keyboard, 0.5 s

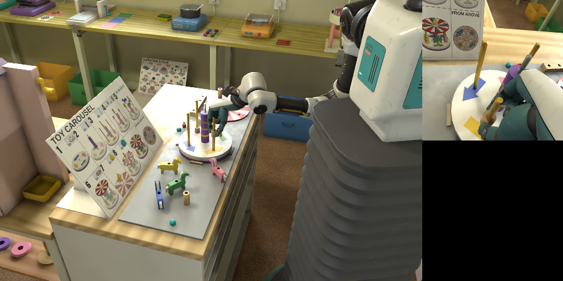R 11 731 1084, -23 93 -28, -68 5 73, 7, tips 16 30 125, 16 60 125, 6 44 69, -10 41 62, -21 40 56. Base. Camera 1652, 0 58 81, 100 0 0

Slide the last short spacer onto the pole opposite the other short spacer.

> f56 s1 x7
